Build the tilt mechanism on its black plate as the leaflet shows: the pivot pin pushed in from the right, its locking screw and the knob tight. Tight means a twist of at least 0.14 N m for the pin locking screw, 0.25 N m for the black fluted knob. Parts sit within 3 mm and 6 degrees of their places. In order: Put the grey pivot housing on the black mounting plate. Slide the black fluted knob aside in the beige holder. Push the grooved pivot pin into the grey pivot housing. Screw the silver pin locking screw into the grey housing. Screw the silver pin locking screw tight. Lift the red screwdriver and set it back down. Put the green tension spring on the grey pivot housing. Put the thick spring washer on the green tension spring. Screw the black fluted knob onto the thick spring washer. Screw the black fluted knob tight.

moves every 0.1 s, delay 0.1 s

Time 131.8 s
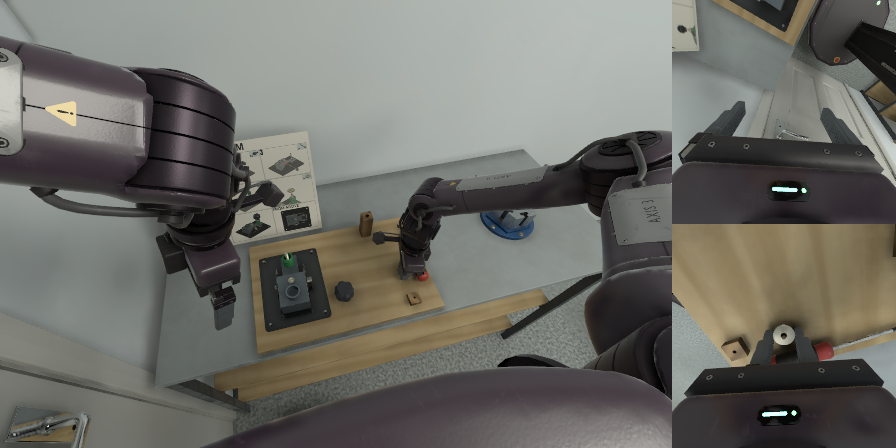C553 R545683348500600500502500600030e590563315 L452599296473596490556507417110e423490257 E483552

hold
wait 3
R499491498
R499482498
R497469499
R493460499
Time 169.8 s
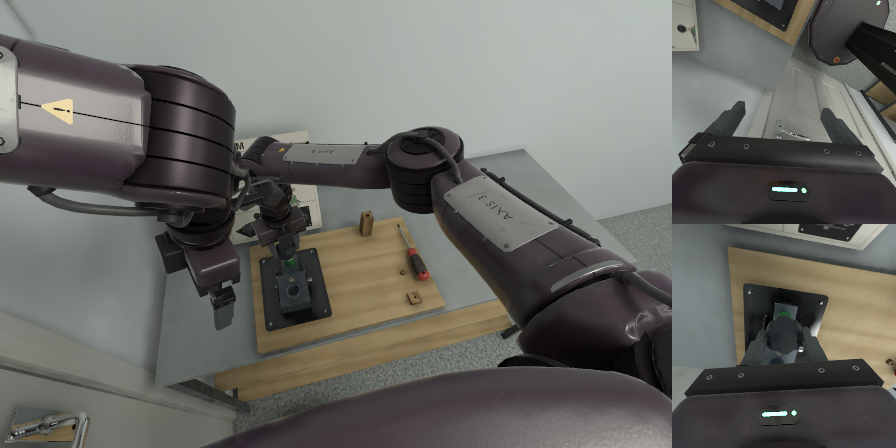C553 R466662351500600499596500527048e529567322 L452598296474596490556507417110e423490257 E483552

R501499500501554500500
R501499500501553500500
R502499500500553499500
R502499500500553500500
R502499500500554500500e496502499
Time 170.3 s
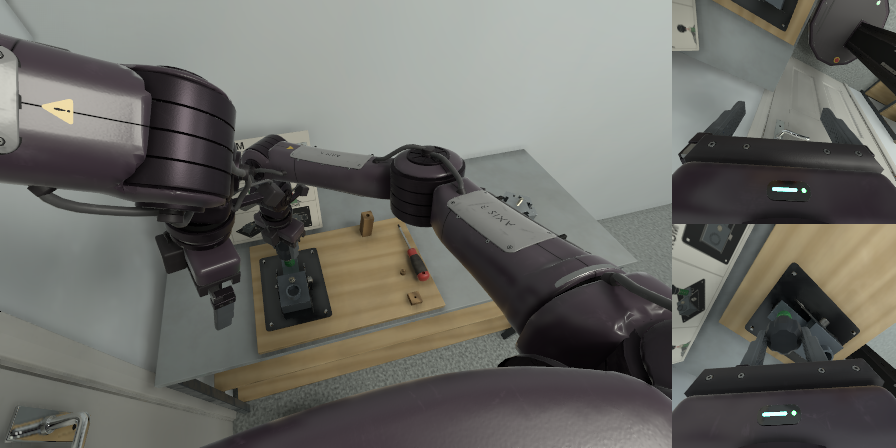C553 R466662351500600500574500432048e530573321 L452598296474596490556506417110e424490257 E483552

R502499500500554499500
R502499500500553499500e495499498
R503499500500553500500
R503499499500553500500e497500500
R503499499500553500500e497496501
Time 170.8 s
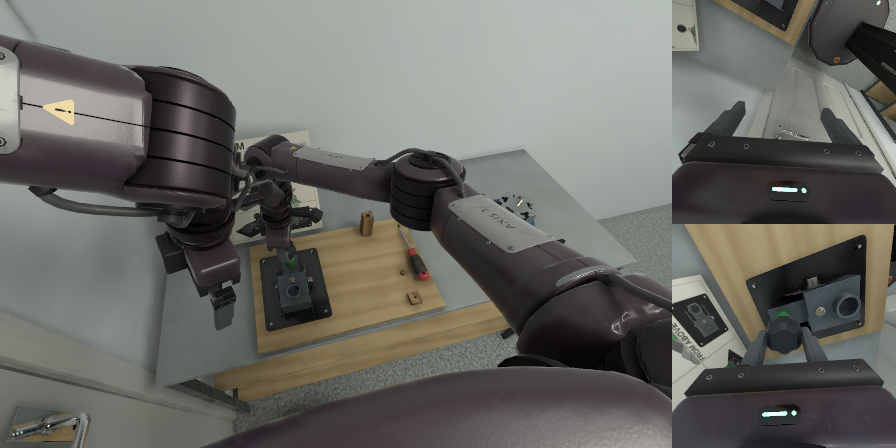C553 R466662351499600500481500402048e531574320 L452599296474596490556506417110e424490257 E483552

R503499499500553500500
R502499499500553500500e496500499
R502499498499551500500
R502499498499546500500e495497500
R502499498499528500500
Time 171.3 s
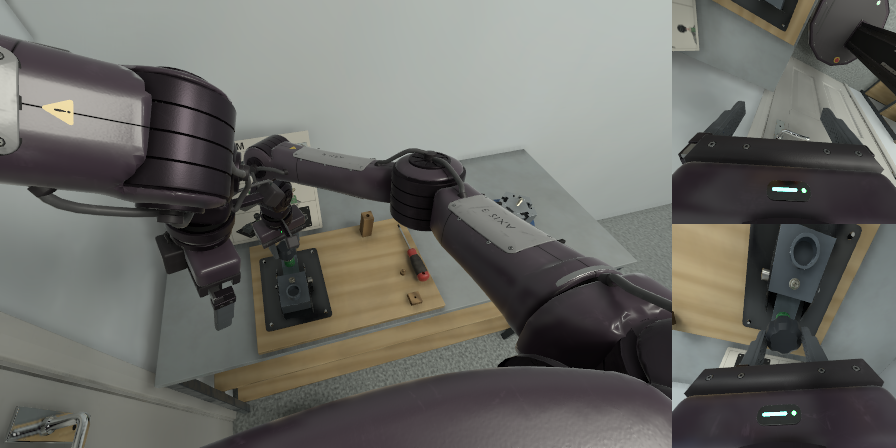C553 R466662352500600500409500460048e530573320 L452599295474596490556506417110e424490257 E483552

R502499498500509500500
hold
R502499498500500500500
R502499498500500500510
hold
hold
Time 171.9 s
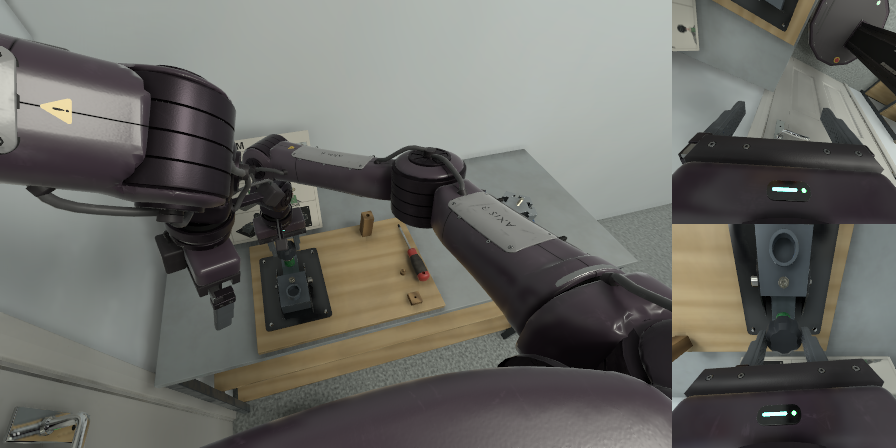C553 R466662352500600500405500468048e530573320 L452598295474596490556506417110e424490257 E483552

hold
R501499498500496500500
R500500498500477500500
R500499499500456500500
R500499499500446500500e494487501
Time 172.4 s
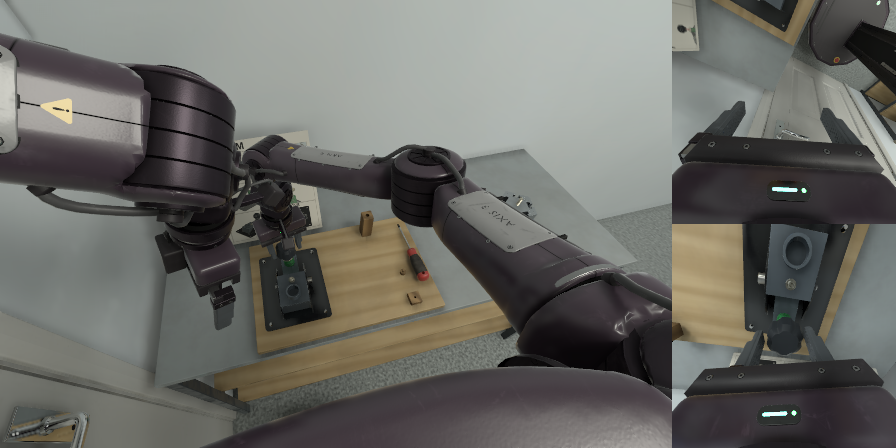C553 R466662351500600500422500437058e530571321 L452598296474596490556507417110e423490257 E483552

R500499499500445500500
R501499499500446500500
R501499498500446500500
R501498499500445500500
R501499499500445500500
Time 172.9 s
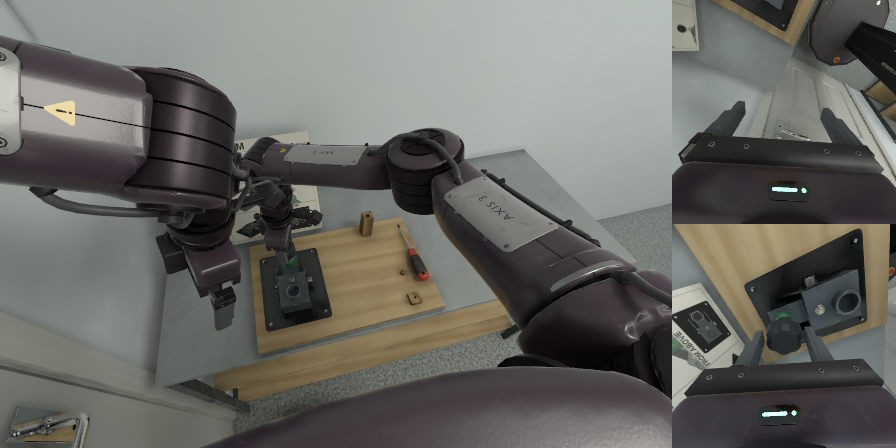C553 R466662351500600500515500401058e528565322 L452599296474596490556506417110e423491257 E483552

R500499499500446500500e492487499
R501499498500446500500
R501498499500445500500
R501499499500445500500
R501499499500446500500e490487498
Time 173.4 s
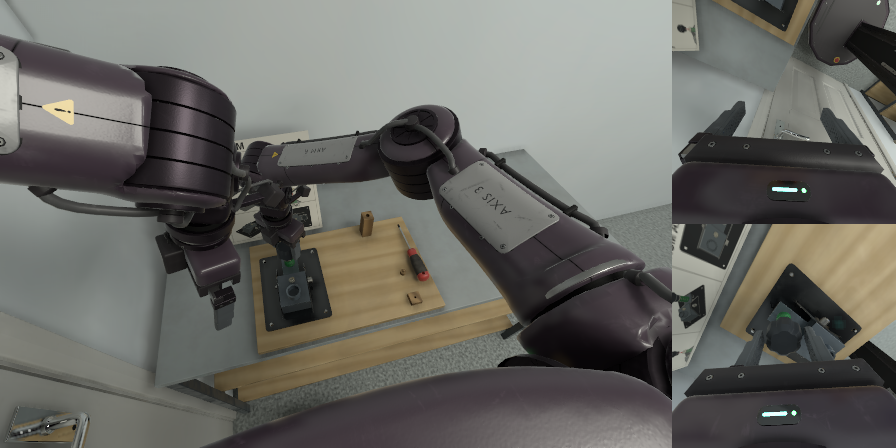C553 R466662352500600500593499463058e526558322 L452599296474596490556507417110e424490257 E483552

R501499498500446500500
R501499499500446500500
R501499499500446501500e498499500
R501499499500445501500e501504501
R502500499500445500500e498503500
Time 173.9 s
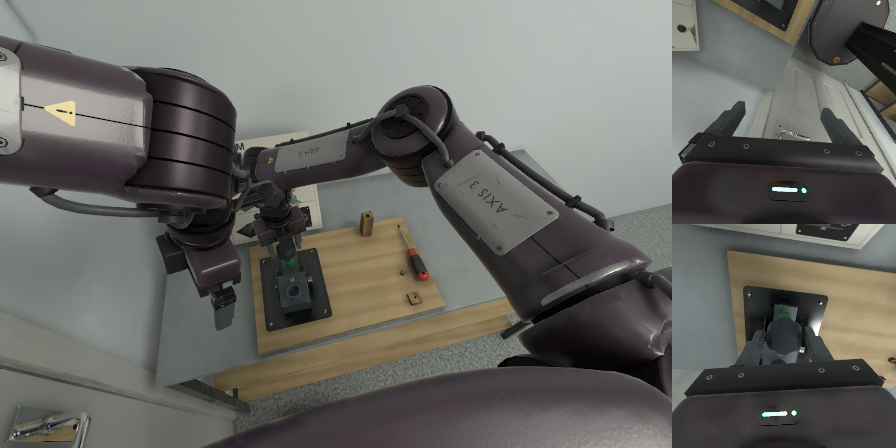C553 R467662352500600500579500561058e524554322 L452599296474596490556507417110e424491257 E483552

R500499499500445500500e496502499
R500498499500446500500e497502499
R501499499500446500500e497502500
R501500499500445500500e497502499
R501499499500445500500e498501498
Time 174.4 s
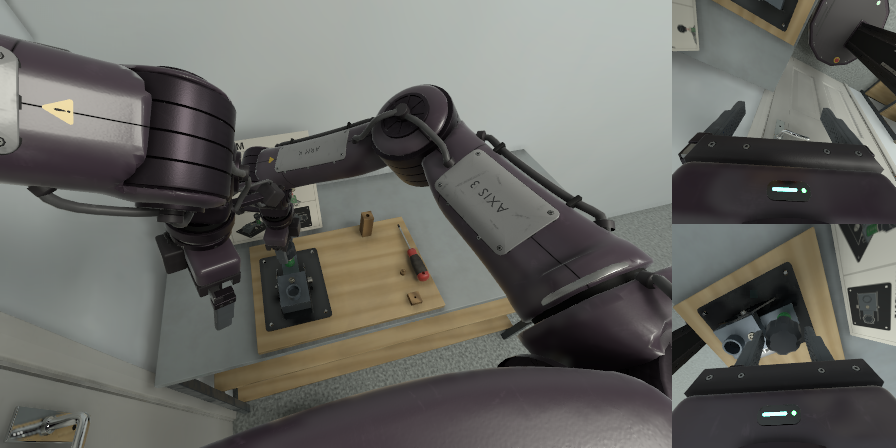C553 R466662352500600500487500599058e524553321 L452599296474596490556506417110e424490257 E483552

R501499499500447500500e498502499
R501499499500455500500
R501499498500466500500
R500499498500481500500
hold
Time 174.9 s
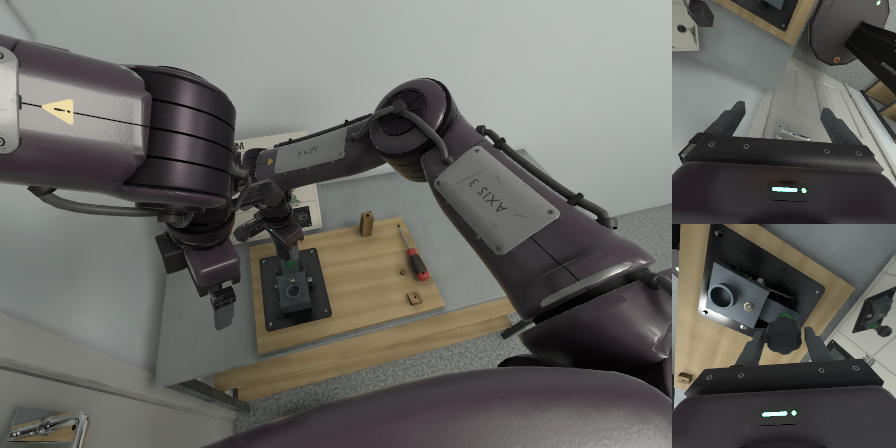C553 R466662351500600500425500566058e523551321 L452598296474596490556507417110e424490257 E483552

hold
R502499499500500500460
R502500499500500501460
R501499499500500501460
hold
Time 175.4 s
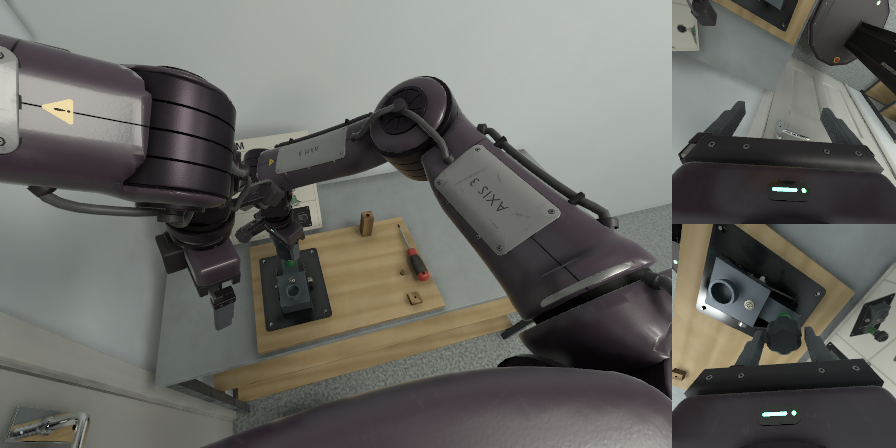C553 R466662351499600500424500565055e523551321 L452598296474596490556507417110e424490257 E483552

R501499499500500500460
R501499499500501500490
R501499499500504500490
R501499499500523500490
R501499499500544500500
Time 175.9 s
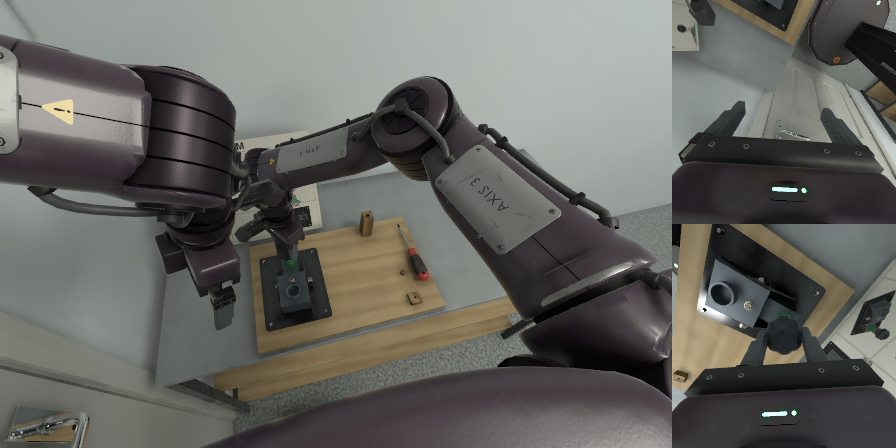C553 R466662351500600500435500576048e524552321 L452598296474596490556507417110e424490257 E483552

R501499499500553500500
R501499499500554500500
R501499499500555500500
R500499499500555500500
R501499499500555500500
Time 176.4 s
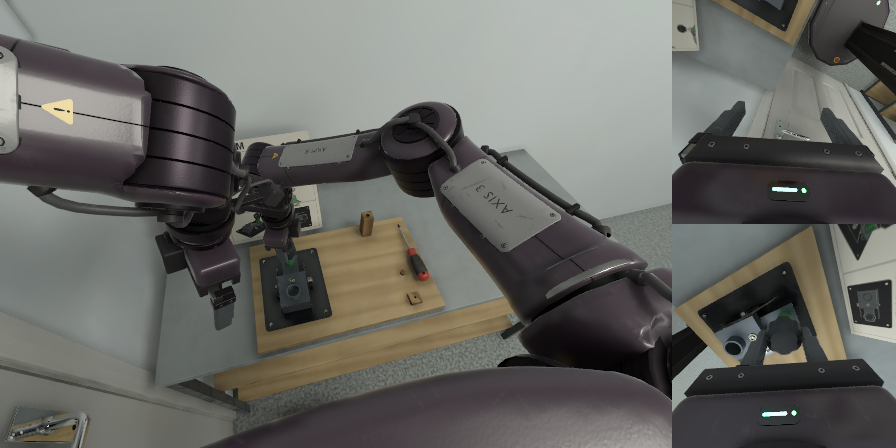C553 R466662351500600500531500595048e527560322 L452598296474596490556507417110e424490257 E483552

R501499499500554500500
R501499500500554500500
R501499500500555500500
R501499500500555500500
R501499500501555500500
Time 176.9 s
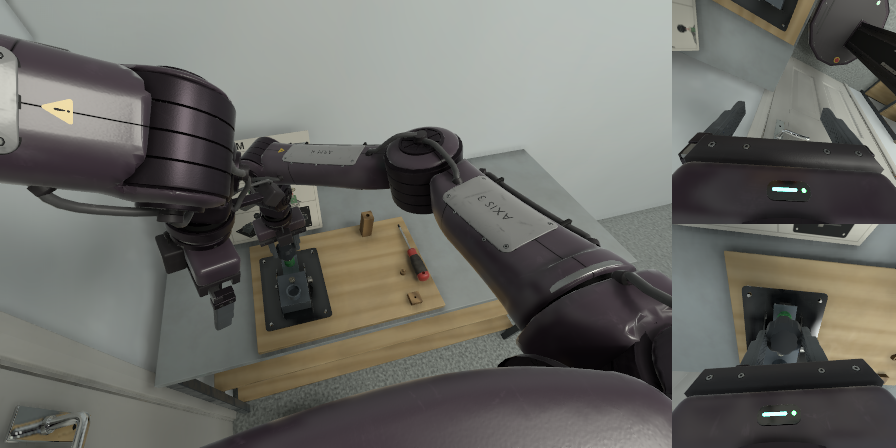C553 R466662351501600499598500521048e528567322 L452598296474596490556507417110e424490257 E483552

R501500500501554500500
R501500500501554500500
R501500500501555500500
R502500500500555500500
R502500500500555500500e499503498
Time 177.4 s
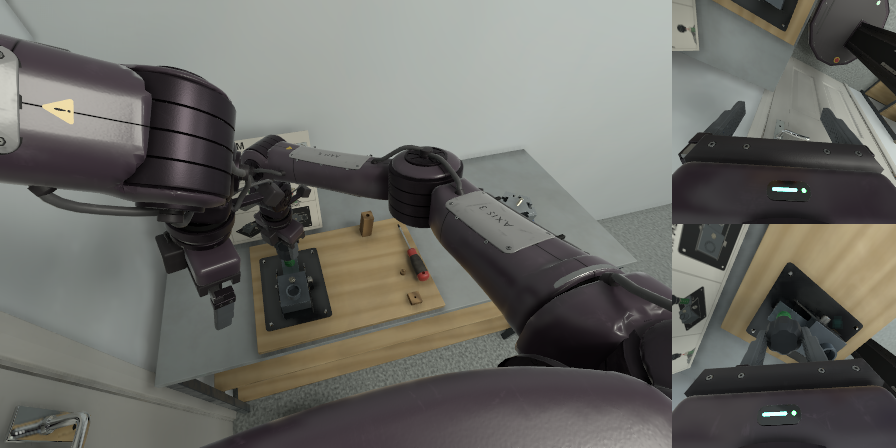C553 R466662351500600499568499426048e529573320 L452599296474596490556507417110e424490257 E483552

R502499499500555500500
R502500499500554500500e499501499
R502499499500554500500e498498500
R502500499500553500500e497498500
R502500499500547500500e497498500
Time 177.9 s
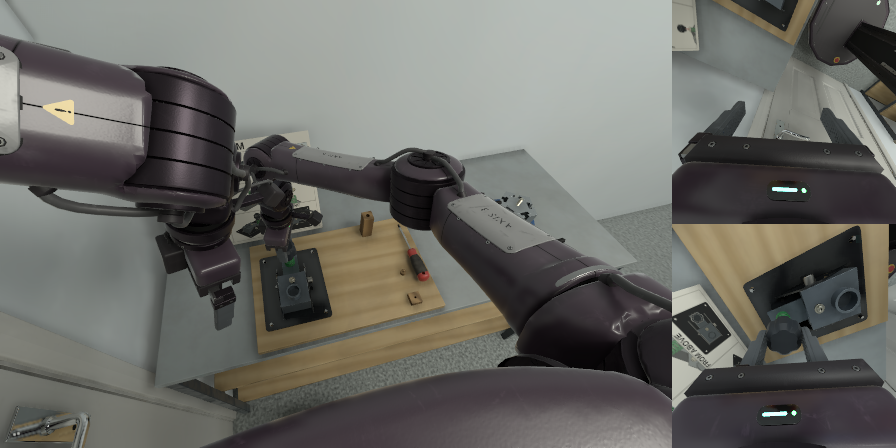C553 R466662351499600499472499404048e530573320 L452599296474596490556506417110e424490257 E483552

R502499499500528500500
R502499499500510499500
hold
hold
R502499499501502500520
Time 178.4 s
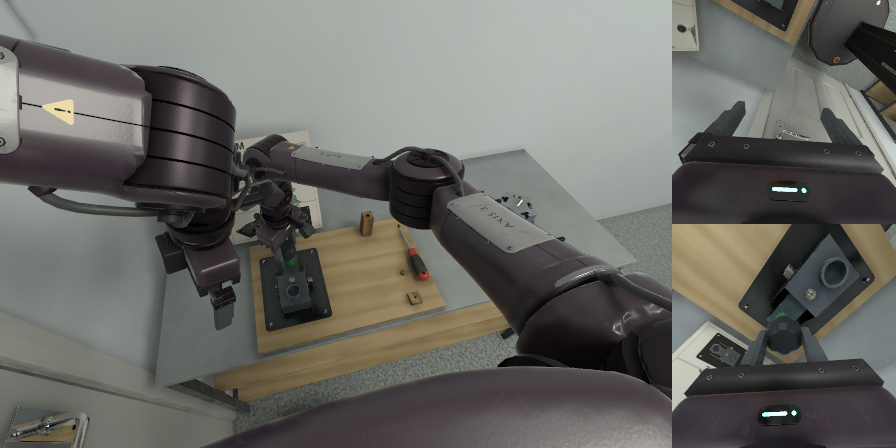C553 R466662351500600499450499413048e530573320 L452599296474596490556506417110e424490257 E483552

hold
hold
hold
R500500498500500500500
hold
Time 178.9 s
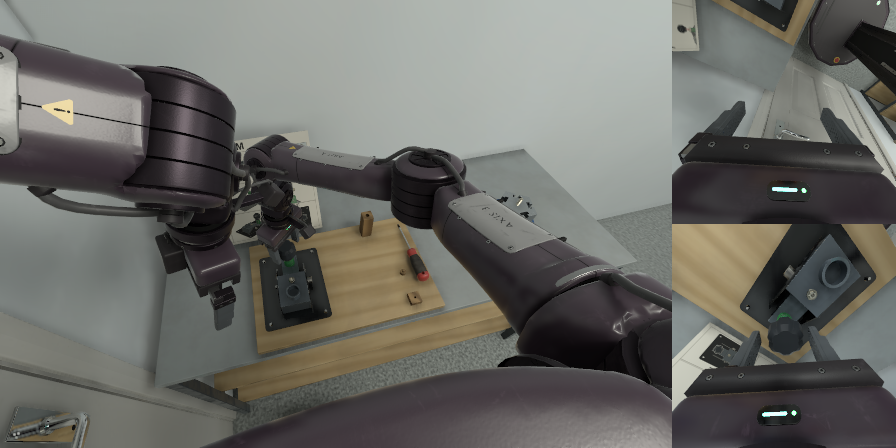C553 R466662352500600500449500414068e530573320 L452598296473596490556507417110e423490257 E483552

R500497498
R501483498e499488504
R503469498500499500500e504477507
R512462496500496500500e517469510
R525463492500492500500e527464513
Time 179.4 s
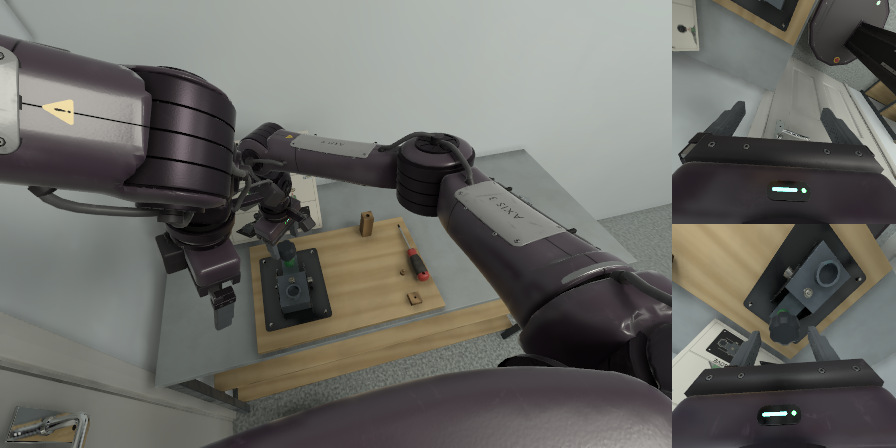C553 R468651351500600500451500413068e535565324 L452599296474596490556506417110e424490257 E483552

R538471488500487500500e539462511
R544479486500485500500e542465506 Le501501503
R537486488499487499500e531472502
R524492491499491499500e519481500
R511496495e506486499
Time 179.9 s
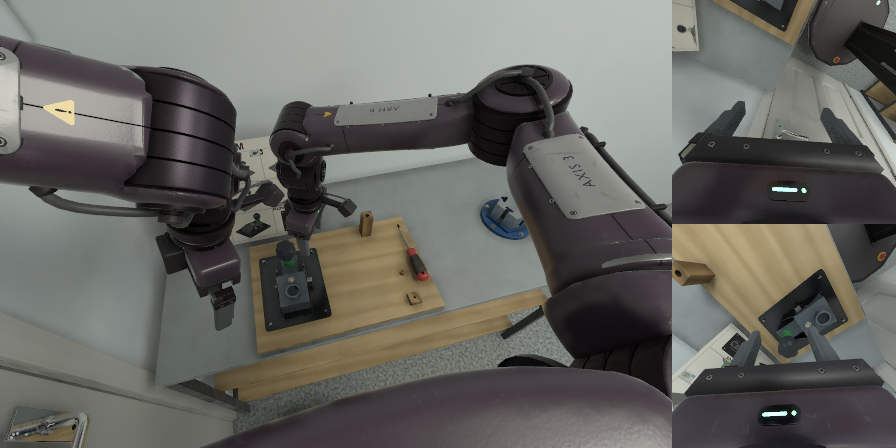C553 R486641346500600500472500404068e553548327 L452599296473596490556507417110e423491257 E483552

R504498497500499500500e500490499
R501498498500499500500e497493499
Re498497500
hold
hold
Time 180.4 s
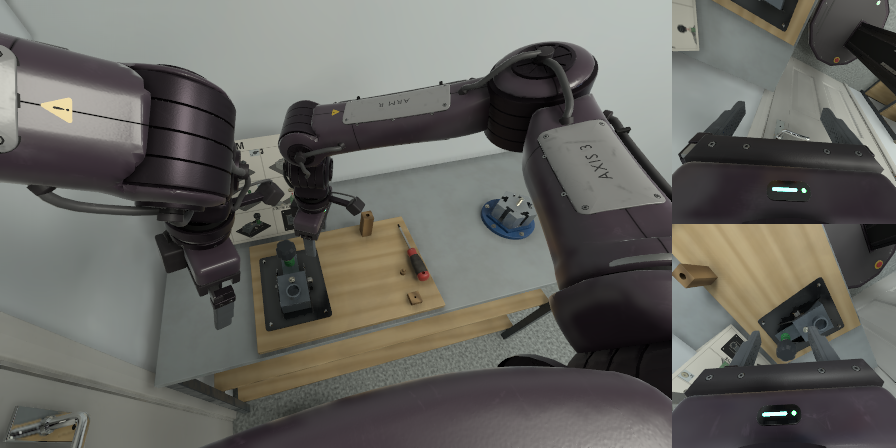C553 R488640345500600500473500404068e554544326 L452599296474596490556507417110e423491257 E483552

hold
hold
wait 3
R499500499
hold
hold
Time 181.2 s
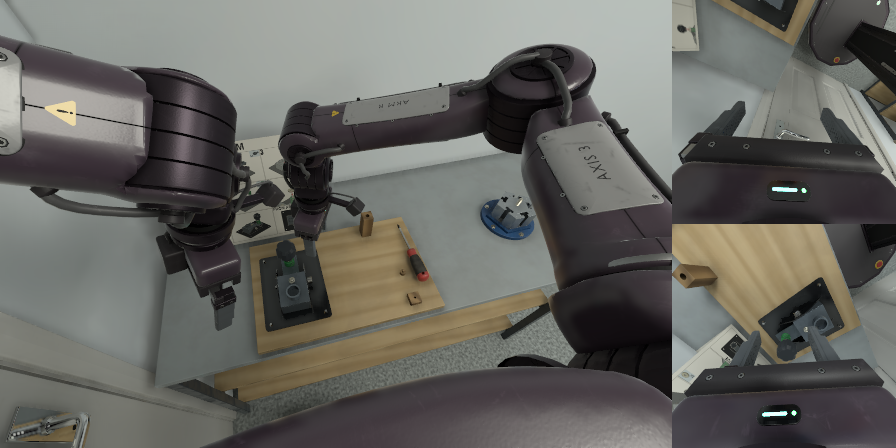C553 R487641345500600500473500404068e553545326 L452599296473596490556507417110e423491257 E483552

R500499498
hold
hold
hold
hold
hold
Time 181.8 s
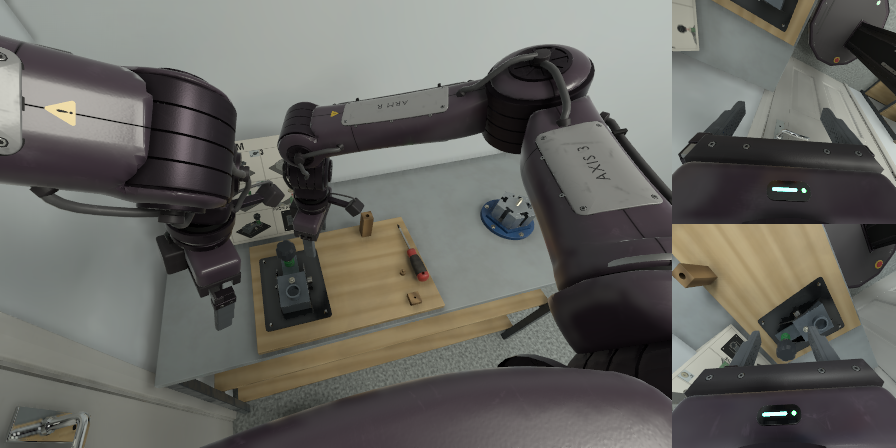C553 R487641345500600500473500404068e553544326 L452599296473596490556507417110e423491257 E483552

hold
hold
hold
hold
hold
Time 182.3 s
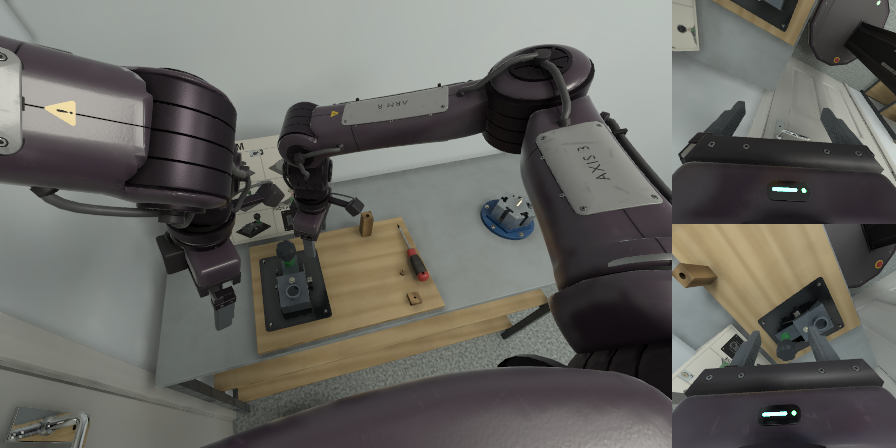C553 R487641345500600500473500404068e554544326 L452599296473596490556507417110e423491257 E483552

done
